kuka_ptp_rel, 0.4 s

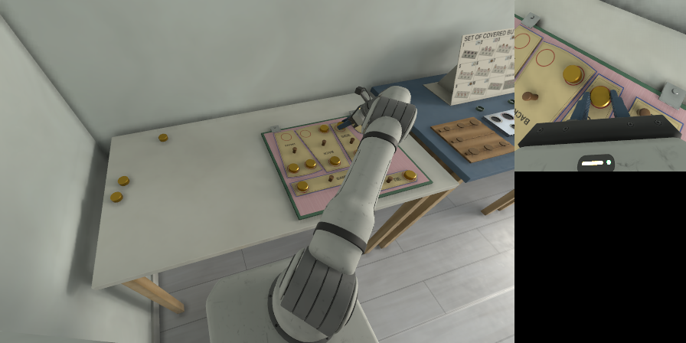R joints 47 70 47 39 64 -101, 667 -455 38, 45 35 -82, 60 -80 -1, 37. Torso joints 493. Base. Camera -3 129 718, 60 -17 -78, -28 -96 0

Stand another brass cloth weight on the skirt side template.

PTP_REL {A1 0.01, A2 1.03, A3 -0.56, A4 0.08, A5 -0.28, A6 -0.30}
GRIP(50.2)
